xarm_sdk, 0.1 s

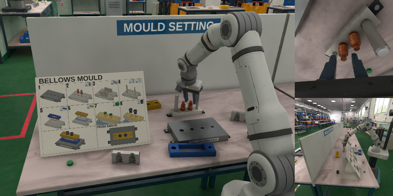R 315 -556 77, -12 -33 -94, 94 -33 0, 32. Base. Camera 280 595 622, 19 -88 -43, -97 -22 2
arm.set_servo_cartesian([315.2, -556.2, 76.5, -179.9, 20.3, 70.6])
arm.set_gripper_position(251)
base.move(0.0, 0.0, 0.0)

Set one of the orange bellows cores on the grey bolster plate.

arm.set_servo_cartesian([314.3, -556.2, 74.4, -180.0, 20.3, 70.5])
arm.set_gripper_position(3)
base.move(-0.2, 0.0, 0.0)
